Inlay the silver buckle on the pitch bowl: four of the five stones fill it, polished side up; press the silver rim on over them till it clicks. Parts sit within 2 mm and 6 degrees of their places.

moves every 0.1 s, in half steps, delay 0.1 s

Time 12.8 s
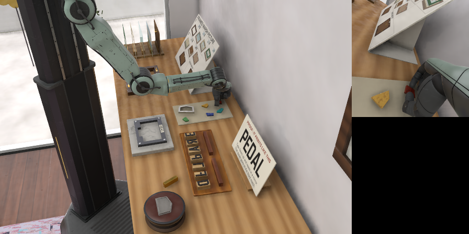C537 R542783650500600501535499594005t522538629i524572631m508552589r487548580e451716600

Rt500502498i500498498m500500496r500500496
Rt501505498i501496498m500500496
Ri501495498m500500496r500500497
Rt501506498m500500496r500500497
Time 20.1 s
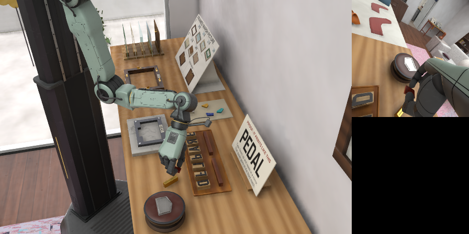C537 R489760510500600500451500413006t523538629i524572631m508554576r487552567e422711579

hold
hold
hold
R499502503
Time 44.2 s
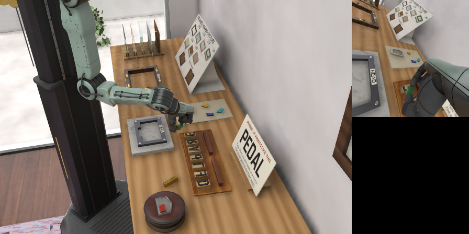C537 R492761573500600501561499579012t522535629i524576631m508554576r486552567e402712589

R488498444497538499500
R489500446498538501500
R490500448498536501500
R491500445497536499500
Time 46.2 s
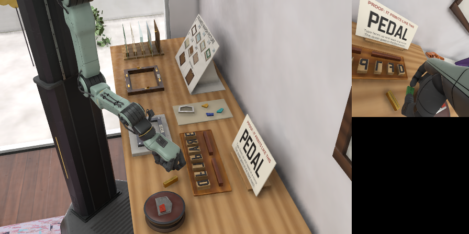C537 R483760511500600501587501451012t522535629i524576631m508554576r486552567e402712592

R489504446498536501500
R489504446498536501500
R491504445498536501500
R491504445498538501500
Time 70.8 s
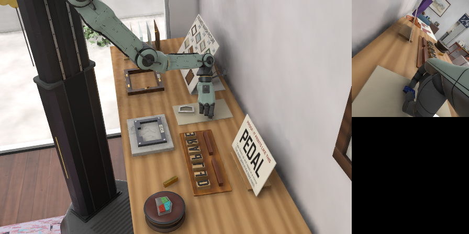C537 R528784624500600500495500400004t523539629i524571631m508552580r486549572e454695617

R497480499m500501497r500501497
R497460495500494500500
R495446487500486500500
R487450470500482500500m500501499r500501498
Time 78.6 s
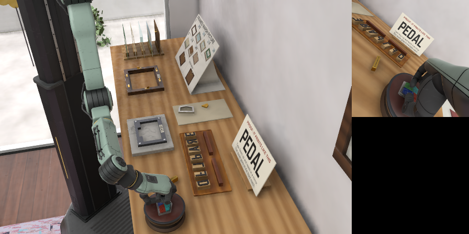C537 R475766478508600502597491524009t522536629i524573630m508554576r486552567e416704548

R524460567489488493500t500496499i499506500m500498509r500499506
R528462586482484485500t500492501i499509500m500500507r500499506
R529470597478482483500t500490502i499510500r500498505
R530476601480478482500t499489502i498511501m500501503r500498505
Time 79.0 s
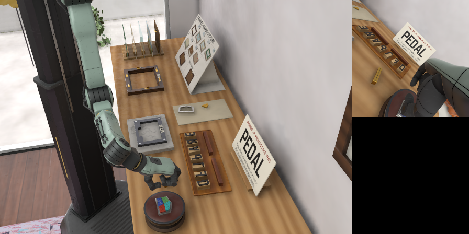C537 R481758490514599495594489533014t522533629i523579630m508552587r486550575e414708561

R527482605482476481500t498490504i498510505
R527488605483476480500m500500501
R525492606484476481500t499497503
R525494609487474482500t499499501
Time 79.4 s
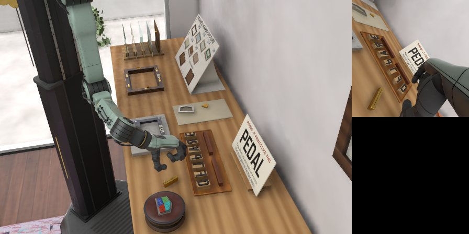C537 R488753512529594483585483550033t521521633i521592634m508553589r486548580e408712581

R525498609490472483500
R521500606492472486500t500500501
R519504607496470489500t501500500
R519506607497470490500
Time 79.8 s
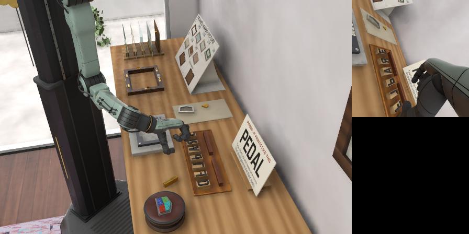C537 R494751535542589482571480567034t520520634i521593635m508553589r486548580e400712594

R519508607499470494500
R516508606502468499500
R514510606504468502500
R514512606503470505500
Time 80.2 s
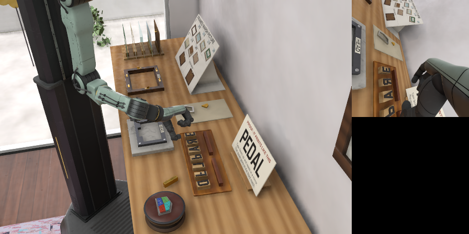C537 R499752559549587490553479582034t521520634i521593635m508553589r486548580e394711598

R512514607503470510500
R510514608505470513500
R510516608505472516500
R509518609502474520500
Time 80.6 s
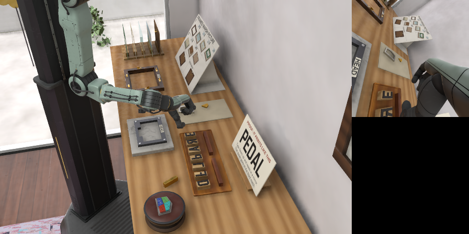C537 R501755586541591503533482592034t521520634i521593635m508553589r486548580e393712592

R506520608502476522500
R504522609498478524500
R500526609497480527500
R499528608496480528500
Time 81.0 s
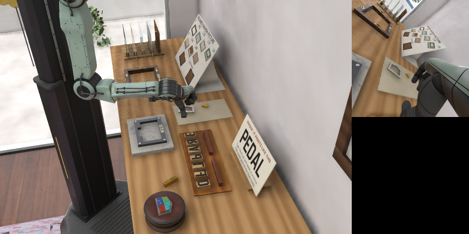C537 R502759606526596507521487597034t521520634i521593635m508553589r486548580e399712589

R498532603491480528500
R494536596490482527500
R494540580492486518500
R492542561495490512500
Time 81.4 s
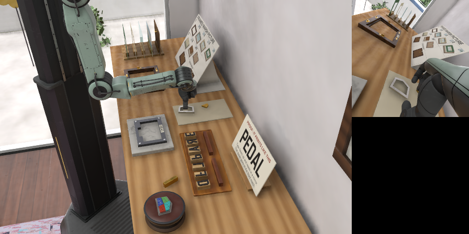C537 R501766628505600502509498600034t521520634i521593635m508553589r486548580e413712588

R494538536
R497530518
R497516506
hold
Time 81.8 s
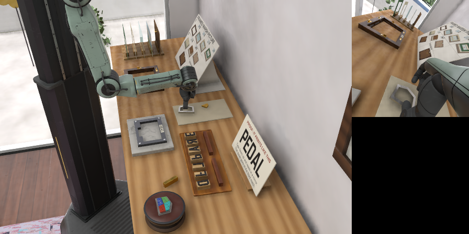C537 R499774637499600500505501600034t521520634i521593635m508553589r486548580e418711590

R498502501
hold
R498504501
R498512501
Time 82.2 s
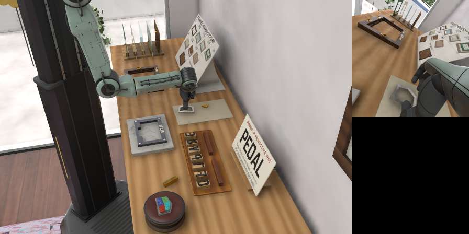C537 R499775637499600500505500600034t521520634i521593635m508553589r486548580e418712590

R498522501
R499524503
R498522501
R498518501
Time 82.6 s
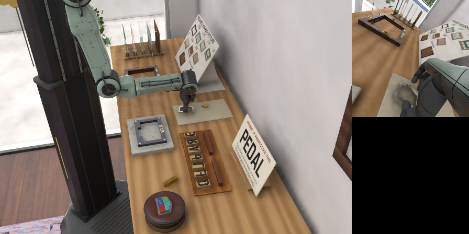C537 R499780637499600500505500600034t521520634i521593635m508553589r486548580e418711590

R498514501t500502497i500498497
R499512503t500502500i500498500
R499510503t500505499i500496499m500500498r500500498
Rt500501500i500501500m500499500r501500500
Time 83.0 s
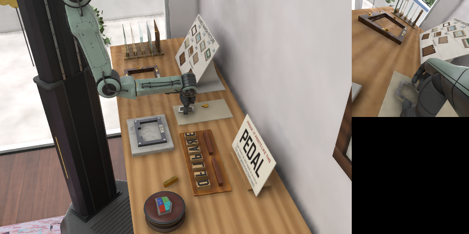C537 R500782637499600500505500600032t521521633i521591634m508553589r486548580e419711590

R498502501t500503499i500498498m500500499r500500499
Ri500497499m500500497r500501498
Rm500500496r500500497
Ri501497499m500500496r500500496
Rm500500497r500500497
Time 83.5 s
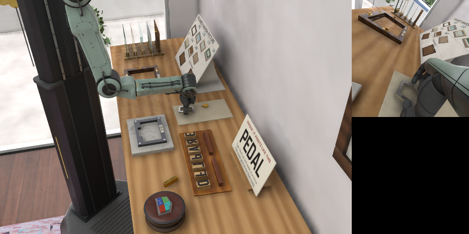C537 R500782637499600500505500600030t521523632i521590633m508553586r487549577e419711590

hold
Rt501503499r500501499
Rm500500499r500501499
hold
R498492501i500497499
R498480501
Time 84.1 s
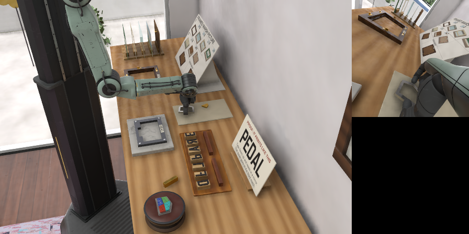C537 R500782637499600500505500600029t521523632i522590633m508553583r487550573e419711590

R497460495500504500500
R495444484500510500500t500504499i500496499m500500499r500500499
R492438458500516500500m500500498r500500498
R489442430500522500500t500505498i501495498m500500497r500501497
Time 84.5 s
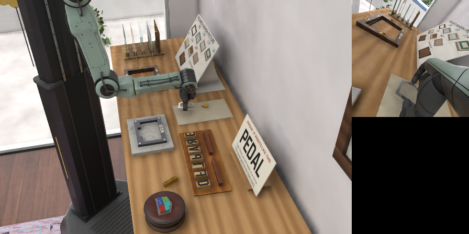C537 R499774635500600500508500600029t522523632i522590632m508553582r487550573e416712590

R487456410500524500500t500506498i501494498m500501497
R484470402498524501500t500507498m500501497r500501497
R484480398498524501500i501493498m500501497
R485486395498522501500
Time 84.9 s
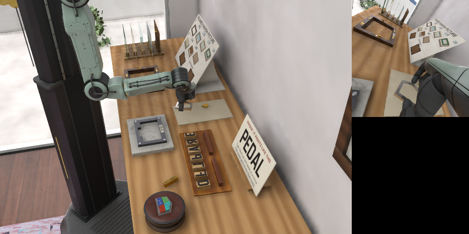C537 R497763617500600501525499597030t521523631i522589632m508554579r487551570e406712587

R485490395497522502500m500500498r500501499
R485492395497524502500
R484494394497524502500
R484496394497524502500
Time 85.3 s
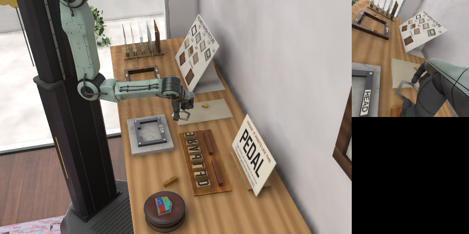C537 R494760594500600502542499591030t521523632i522589632m508554576r487552568e402712588

R484496394498524501500
R484498394497524499500
R484500394497524502500
R484500394497524502500
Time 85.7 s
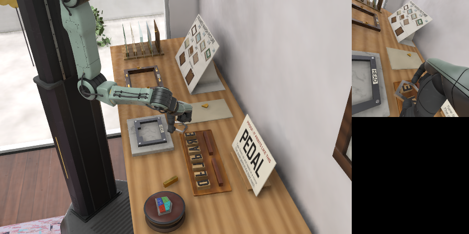C537 R491759570501600502558498581030t521523632i522589632m508554576r487552568e403712589

R485498393497524502500
R483500392497524502500
R483500392497524502500
R484500394498524501500
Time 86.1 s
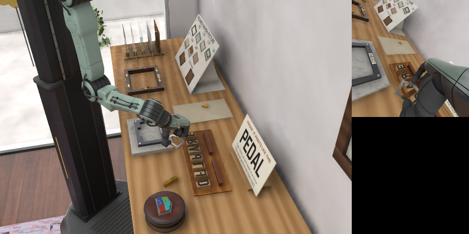C537 R488758547500600501572499569030t521523632i522589632m508554576r487552568e408712584

R484500394498522501500
R483502392497522502500
R484502391497524502500
R485502393498524501500
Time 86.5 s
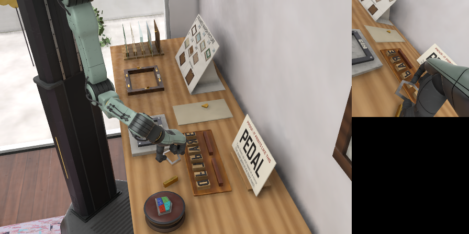C537 R485758523500600502583499556030t521523632i522589632m508554576r487552568e413711574

R484502394497524499500
R484502394497524499500
R485502395497524502500
R485504400497524502500
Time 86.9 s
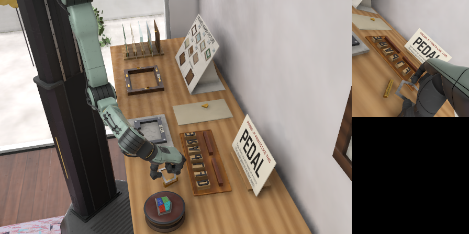C537 R482759500501600501592499540030t521523632i522589632m508554576r487552568e417708561

R486506413497520499500
R488506428497516499500
R491508450498512501500
R493510469
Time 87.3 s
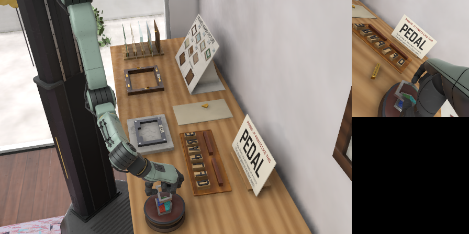C537 R479760480500600501597500526030t521523632i522589632m508554576r487552568e419704549

R495508487497502499500
hold
hold
hold
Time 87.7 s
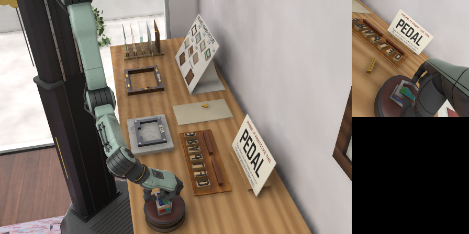C537 R478761476500600501597500523030t521523632i522589632m508554576r487552568e419703546

R495510503499500494500
R493520504498502489500
R493522504500502488500
R494518501498500489500
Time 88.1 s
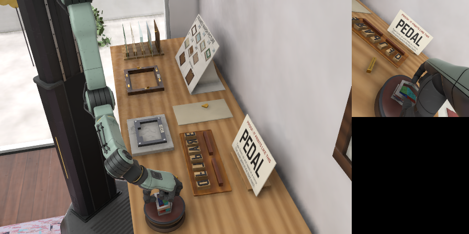C537 R478764476504600500597496522030t521523632i522589632m508554576r487552568e418703548

R496514500
R499510503
R501506502
R503502501
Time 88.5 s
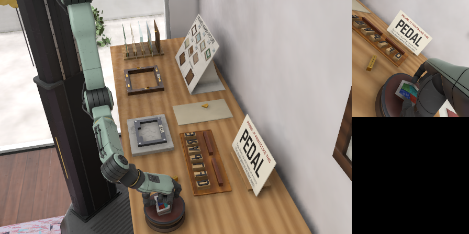C537 R478767476509600499597492523030t521523632i522589632m508554576r487552568e417704548

R503502501
R503502498
R502502499500500504500
R503502501501500509500
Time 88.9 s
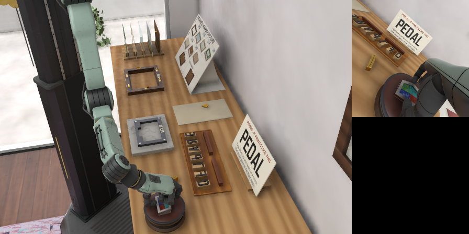C537 R478767476508600499597492523030t521522631i522589632m508554576r487552568e417703548

R501502502502500511500
R500502500501500509500
R498502501500500507500
hold
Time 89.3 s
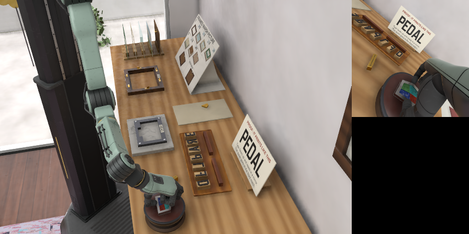C537 R479767476501600500597499522030t522522631i522589632m508554576r487552568e419703546

hold
R498502501t500511497i501491497m500500501
R498504501t501520495i502483494m500500502r500499501
R498506501t502529490i504475489
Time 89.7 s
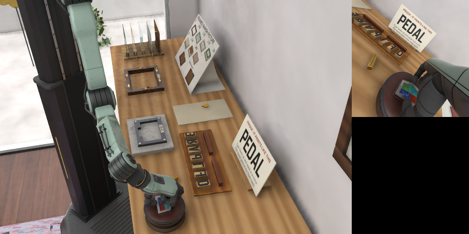C537 R479768476499600500597501523030t522522631i522589632m508554576r487552568e419703546

R498510501i505474489m500501500
R498514501m500500499r500500499
R498520501
R498524504m500500499
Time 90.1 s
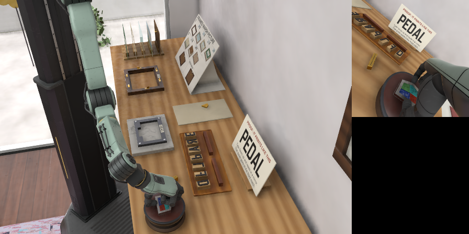C537 R479768476500600500597500522030t522522631i523589632m508554577r487551568e419702546

R498528504
R498530504
R499532503
R499532503503498501500
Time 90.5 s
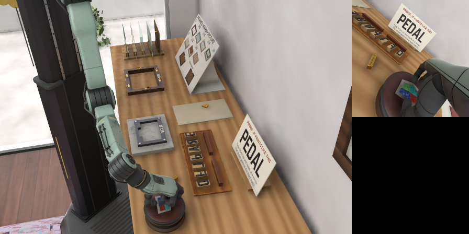C537 R479768476500600499598500522031t522522630i523589631m508554576r487551568e419702546

hold
hold
R498524504
R498516504
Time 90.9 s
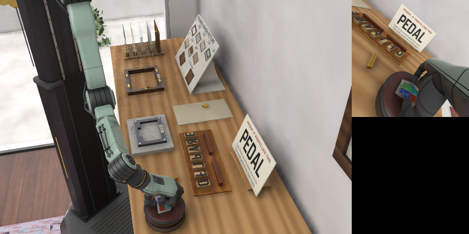C537 R479768476501600499597500523031t523522630i523589631m508554576r487551568e419702546

R498508501
R498502501
R498498501
R499496503
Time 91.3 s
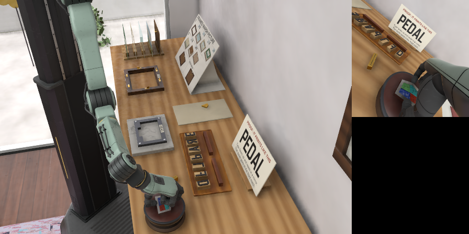C537 R478768476500600500597500523030t522523631i523589632m508554576r487551568e419703546

R499496503i504473488
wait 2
R499498503
R498500504t501522493i502479491
Rt500508499i500493498
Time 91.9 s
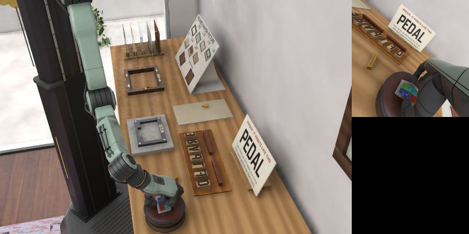C537 R479768476500600500597500522030t523523632i524589633m508554576r487551568e419702546

Rt500500501i500500501
R498492501t500499502i500501502
R497482502499500498500t499499502i500501502
R497468502495506491500t500499501
R496458505491514485500t498498502i499502502m500499506r500498505
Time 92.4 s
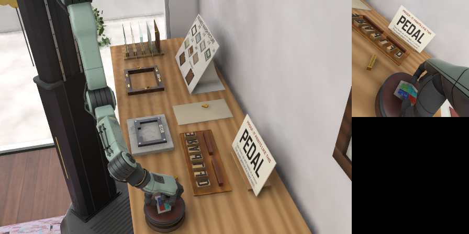C537 R478766475500600500597500523031t522522633i523590634m508554576r487551568e419703546

R493454509486518480500t498494507i497506507m500500507r500499506
R492458510484520477500t497491512i497508512m500500507r500499506
R491460508481520476500t499492512i498510512m500500507r500499507
R493460509481520476500t501491507i500507507m500499506
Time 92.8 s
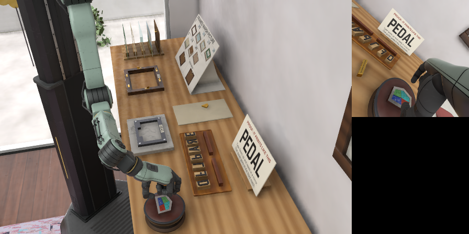C537 R478756476513599489599488511041t520516641i520597642m508554583r487550573e414707557

R493460511481522476500t502491503i500511503m500499505r500499504
R489462513480522477500t501488501i500512501r500500502
R484466521478522478500t500487501i499513501
R481472527478522478500t499487500i500511500
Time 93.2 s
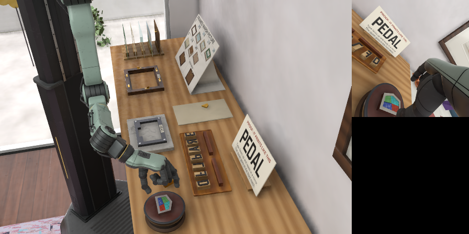C537 R477746477527592472596472498059t521504648i520610650m508553589r487548579e408711573

R478480534476520479500t499488499i500509498
R476490538477520481500i500506498
R476496535482516485500
R481502530487512489500t500499500
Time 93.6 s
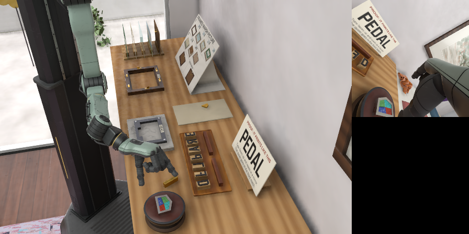C537 R474741483534582453590457490079t520488648i520620650m508553589r487549580e403712594

R489504516t500499500
Ri500503499
R497502499
hold
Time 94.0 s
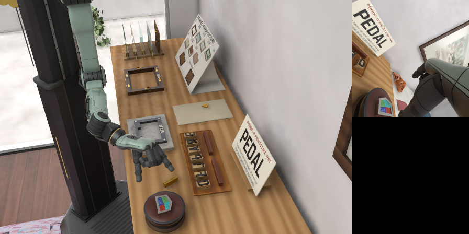C537 R471740487535577447587452488081t520487648i519622649m508553589r487549580e401711602

hold
hold
hold
hold
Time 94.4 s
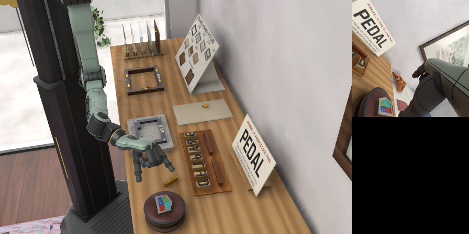C537 R471740487535577447587452488082t520487647i519623649m508553589r487549580e401711602

hold
hold
hold
hold
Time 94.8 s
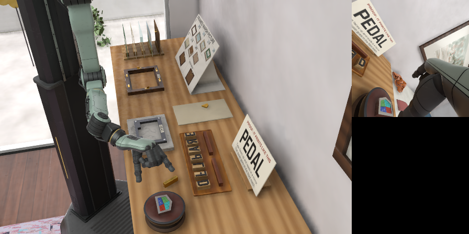C537 R471740487535577447587452488082t520487647i519623649m508553589r487549580e401711602

hold
hold
hold
hold
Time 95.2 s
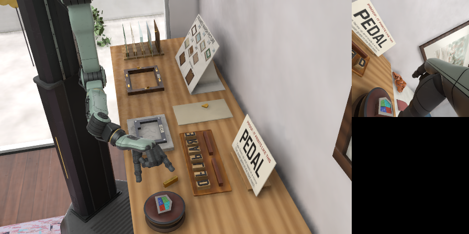C537 R471740487535577447587452488082t520487647i519623649m508553589r487549580e401711602

hold
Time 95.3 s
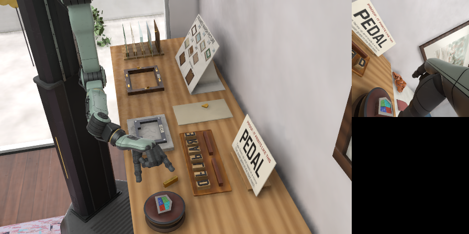C537 R471740487535577447587452488082t520487647i519623649m508553589r487549580e401711602

hold
hold
hold
hold
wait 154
done
